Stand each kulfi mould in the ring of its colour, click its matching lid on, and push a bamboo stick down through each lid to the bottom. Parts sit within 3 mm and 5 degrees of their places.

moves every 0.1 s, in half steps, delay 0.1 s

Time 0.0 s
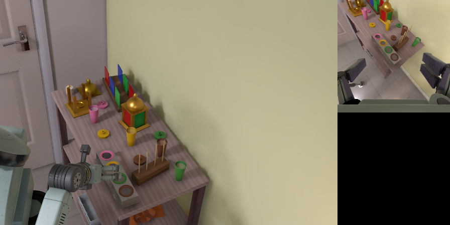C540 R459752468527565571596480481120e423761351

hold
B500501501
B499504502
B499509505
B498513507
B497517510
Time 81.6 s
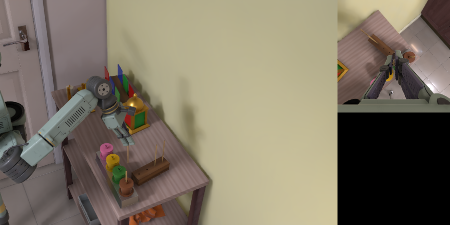C540 R475762513542590492480500402004e388752467

R481518488
R492512495
hold
hold
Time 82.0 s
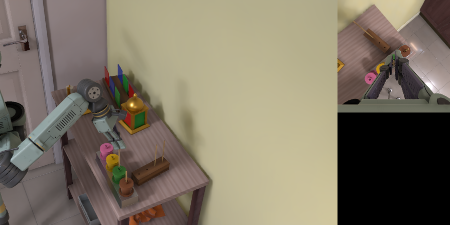C540 R470764511541591492480500402004e386754465

hold
R502508500
R502516500
R502520500
R500522500
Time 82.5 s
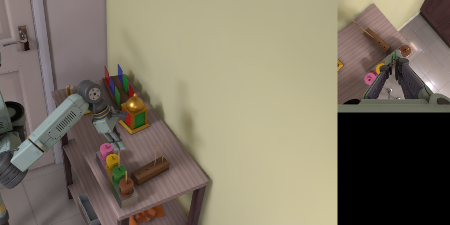C540 R471766511541591492480500402004e386755465

R500526500
R500534500
R500550500
R502564500e499538486
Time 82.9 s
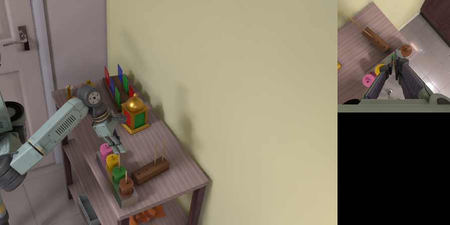C540 R470771511542590492480500402004e384759463

R502570500
R502570502
R502566500
R502558500
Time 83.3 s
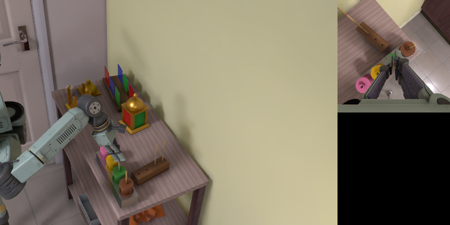C540 R470783511542590491480500402004e384766460

R502548500
R500538502
R500526502
hold
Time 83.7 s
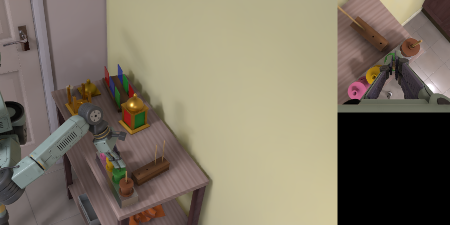C540 R471790511542590492480500402003e383769459

hold
hold
R500508500500500502517
R500506500
R502502500
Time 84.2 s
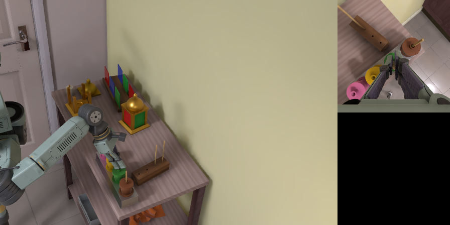C540 R471791511541591491480500402007e383769459

R502492500
R500480500
R500466502
R500442502
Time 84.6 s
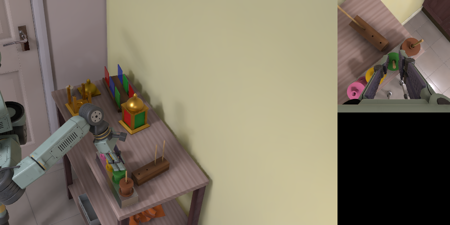C540 R471788511541591492480500402023e384767460

R506422502
R531430518
R557448537500498500500
R577472548500496500500
